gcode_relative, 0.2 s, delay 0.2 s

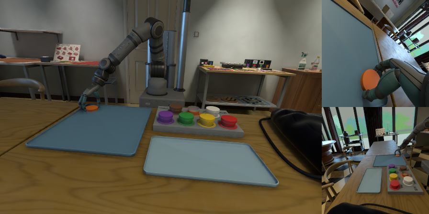R 410 -282 16, 0 0 -100, 78 -63 0, 54, tips 13 6 105, 20 73 106, 5 73 105. Base. Camera 1076 102 299, -93 -6 -36, -9 100 4

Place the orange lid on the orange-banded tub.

G91 G1 X0.5 Y2.0 Z11.1 A0.0 B0.0 C0.0 S38.7
